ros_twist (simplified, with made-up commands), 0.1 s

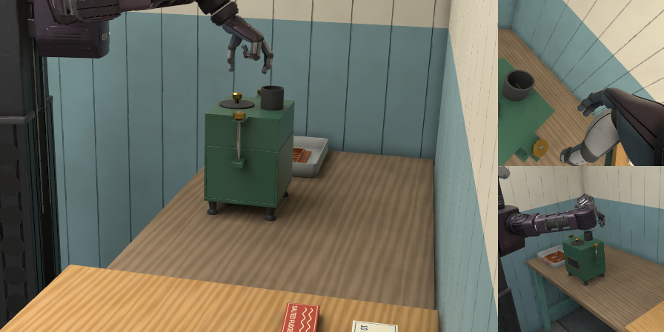R 491 -268 374, 0 0 -100, 100 -9 0, 60, tips 12 3 104, 20 76 105, 6 75 105, -8 34 56, -18 33 50. Base. Camera 513 -1968 683, -1 95 -30, 100 2 3

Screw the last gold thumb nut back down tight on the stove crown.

twist: {linear: {x: 0.000, y: 0.000, z: 0.000}, angular: {x: 0.00, y: 0.00, z: 0.00}}
gripper: {position: 0.061}
thumb: {thumb_x: 0.000, thumb_y: 0.000, thumb_z: 0.000}
index: {index_x: 0.000, index_y: 0.000, index_z: 0.000}
middle: {middle_x: 0.000, middle_y: 0.000, middle_z: 0.000}
ring: {ring_x: 0.000, ring_y: 0.000, ring_z: 0.000}
little: {little_x: 0.000, little_y: 0.000, little_z: 0.000}
cmd_vel: {linear: {x: 0.000, y: 0.000}, angular: {z: 0.00}}
